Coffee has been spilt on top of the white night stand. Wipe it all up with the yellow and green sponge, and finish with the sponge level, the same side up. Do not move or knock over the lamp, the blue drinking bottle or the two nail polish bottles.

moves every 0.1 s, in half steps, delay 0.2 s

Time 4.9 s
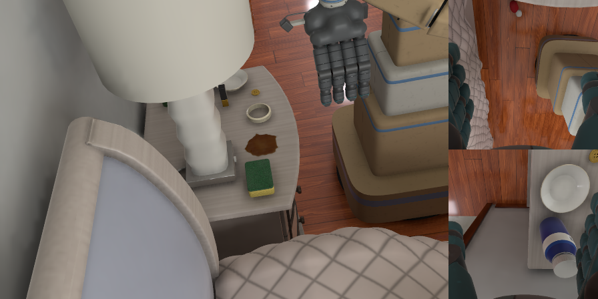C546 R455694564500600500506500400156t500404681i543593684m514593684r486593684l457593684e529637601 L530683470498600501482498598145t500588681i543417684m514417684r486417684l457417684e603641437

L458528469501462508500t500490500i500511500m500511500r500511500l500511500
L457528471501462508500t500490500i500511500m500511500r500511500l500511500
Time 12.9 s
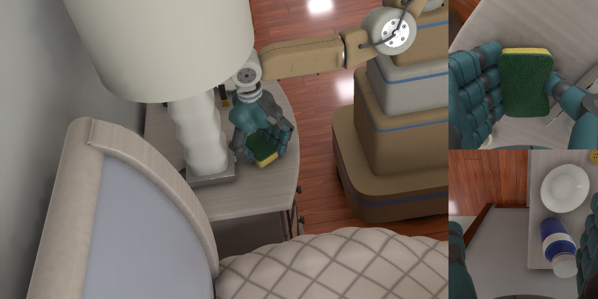C546 R456694564500600500506500400156t500404681i543593684m514593684r486593684l457593684e530638601 L481730461500600500419500442048t500538681i543464684m514464684r486464684l457464684e563661474

L499486450499538502500
L498484452497538500500
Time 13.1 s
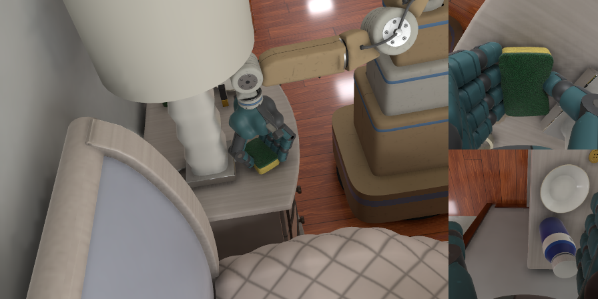C546 R455694564500600500506500400156t500404681i543593684m514593684r486593684l457593684e530638601 L481730455500600500412500452048t500538681i543464684m514464684r486464684l457464684e563659471

L498486456498536499500
L498490459500534500500
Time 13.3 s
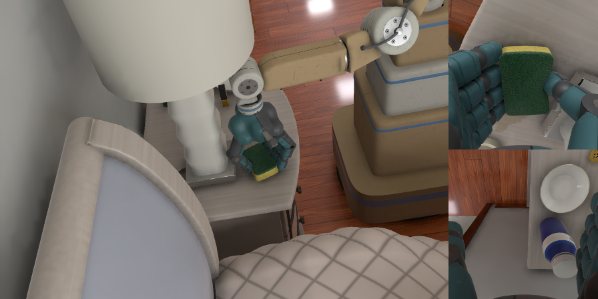C546 R455694564500600500506500400156t500404681i543593684m514593684r486593684l457593684e530638601 L480729449500600500406500465048t500538681i543464684m514464684r486464684l457464684e562657469

L499498464500530500500
L499502467499526502500
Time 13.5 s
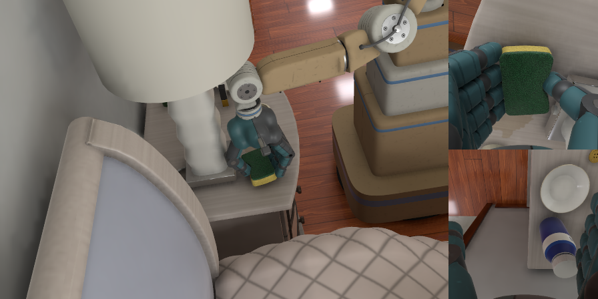C546 R455694564500600500506500400156t500404681i543593684m514593684r486593684l457593684e530638601 L480728445500600500403500478048t500538681i543464684m514464684r486464684l457464684e560654467

L499502477499520502500
L502500487499514502500
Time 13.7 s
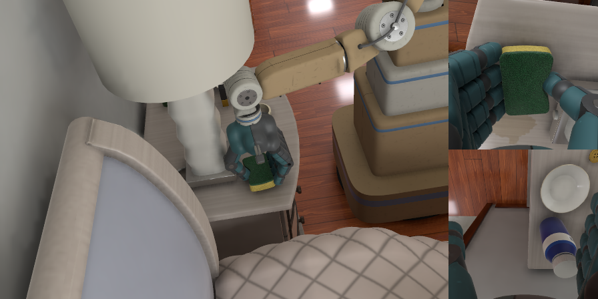C546 R455694564500600500506500400156t500404681i543593684m514593684r486593684l457593684e530638601 L479729441500600500401500488048t500538681i543464684m514464684r486464684l457464684e558652467

hold
hold
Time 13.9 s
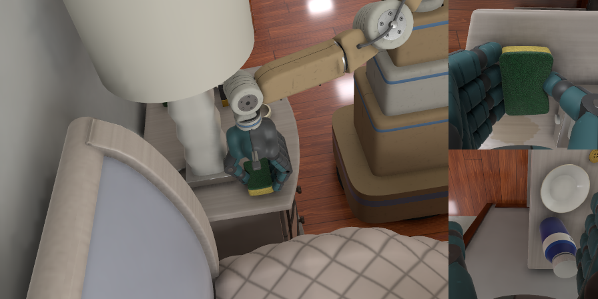C546 R455694564500600500506500400156t500404681i543593684m514593684r486593684l457593684e530638601 L479730439500600500400500494048t500538681i543464684m514464684r486464684l457464684e558651466

L504496501
hold
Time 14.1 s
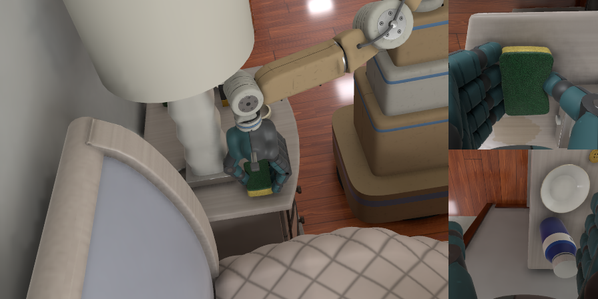C546 R455694564500600500506500400156t500404681i543593684m514593684r486593684l457593684e530638601 L479730439499600500400499494048t500538681i543464684m514464684r486464684l457464684e558651466

hold
Lt500497499i500501500m500501500r500501500l500501500
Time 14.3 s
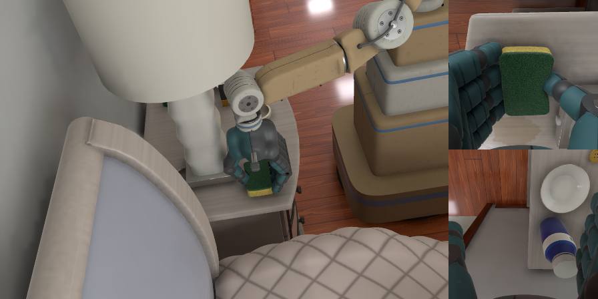C546 R455694564500600500506500400156t500404681i543593684m514593684r486593684l457593684e530638601 L479730439499600500400499494048t500538681i543464684m514464684r486464684l457464684e558651466

Lt500502500i500497500m500497500r500497500l500497500
Lt500508500i500492500m500492500r500492500l500492500
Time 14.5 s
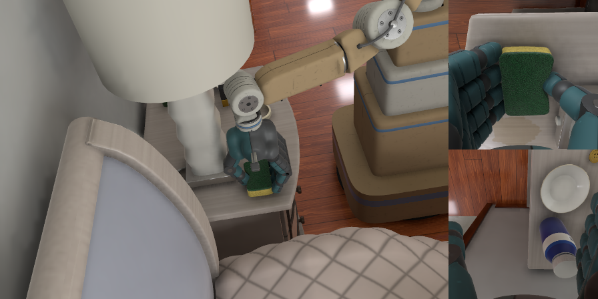C546 R455694564500600500506500400156t500404681i543593684m514593684r486593684l457593684e530638601 L479730439499600500400499494048t500538681i543464684m514464684r486464684l457464684e558651466

Lt500511500i500490500m500490500r500490500l500490500
Lt500510500i500492500m500491500r500491500l500491500
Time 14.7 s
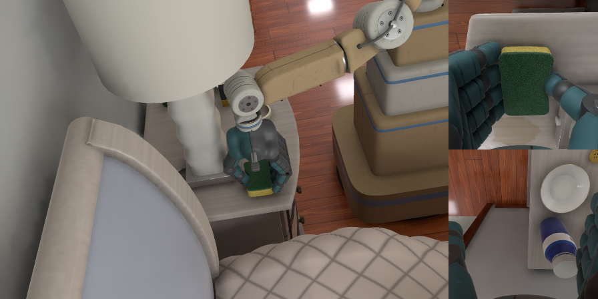C546 R455694564500600500506500400156t500404681i543593684m514593684r486593684l457593684e530638601 L479730439499600500400499494055t500541681i543461684m514461684r486461684l457461684e558651466

Lt500509499r500495500l500495500
Lt500504500m500498500l500498500
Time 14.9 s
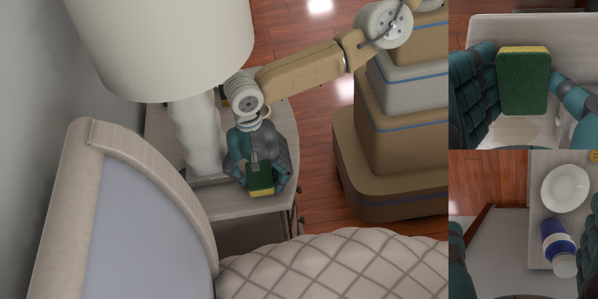C546 R455694564500600500506500400156t500404681i543593684m514593684r486593684l457593684e530638601 L479730438499600500400499494066t500547681i543455684m514455684r486455684l457455684e558651466

Lt500501500
L503490502500500503500t500504500i500496500m500496500r500496500l500496500
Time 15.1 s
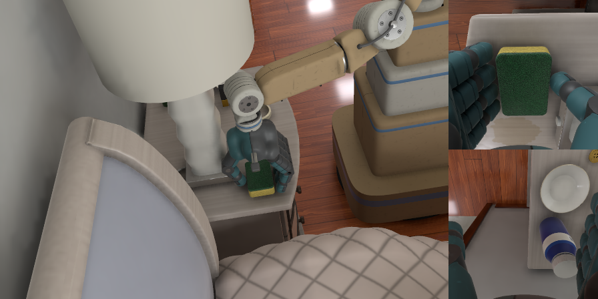C546 R455694564500600500506500400156t500404681i543593684m514593684r486593684l457593684e530638601 L479730438499600500400499494072t500551680i543453684m514453684r486453684l457453684e558651466

L506480502502500511500t500509500i500490500m500490500r500490500l500490500
L513466499500502520500t500514500i500485500m500485500r500485500l500485500
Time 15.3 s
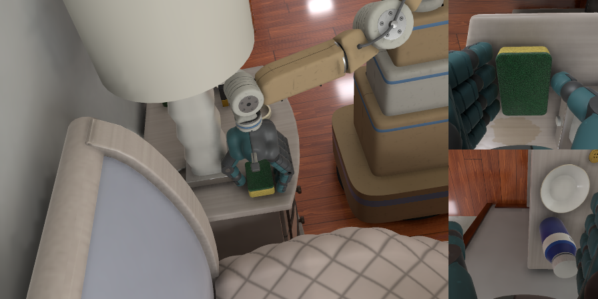C546 R455694564500600500506500400156t500404681i543593684m514593684r486593684l457593684e530638601 L479730439499600500400499494073t500551681i543452684m514452684r486452684l457452684e558651466

L524456498501504526500t500514500i500487500m500487500r500487500l500487500
L534450498502510524500
